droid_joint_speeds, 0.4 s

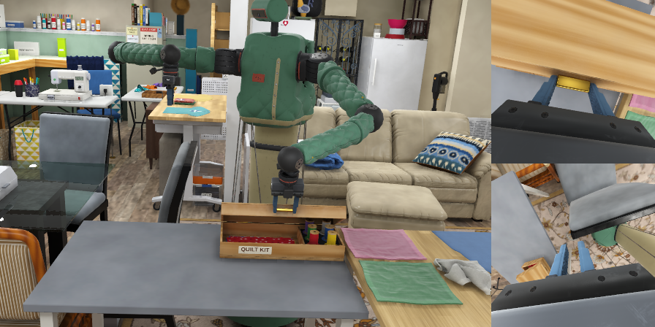R joints 98 73 -91 133 -84 93 -42, 556 -338 473, 0 0 -100, -98 -21 0, 20. L joints 71 35 -82 66 87 -90 -131, 914 279 191, -23 -8 -97, -32 95 0, 60. Torso joints 873. Base. Camera 2553 593 836, -92 -26 -28, -29 96 5

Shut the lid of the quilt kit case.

[0.00, 0.00, 0.00, 0.00, 0.00, 0.00, 0.00, 0.82, -0.05, -0.11, 0.01, -0.25, -0.02, 0.04, -0.15, 0.51, 0.000, 0.000, 0.000, 0.000]
